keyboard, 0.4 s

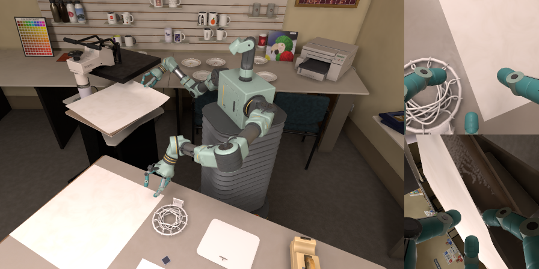R -389 854 1659, -72 52 -46, 70 54 -47, 31, tips 0 -23 146, 20 12 146, -21 12 147. L -197 919 769, -44 83 -34, -88 -32 35, 67, tips 0 42 146, 35 -20 146, -36 -21 146. Base. Camera 1054, 1 61 79, 100 -2 0

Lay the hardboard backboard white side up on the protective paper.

R> d33 r28 w19 i1 e5 x1 L> d77 r37 s59 i5 q19 j7 z3 thumb 0 3 1 index 4 -3 1 middle -3 -2 1
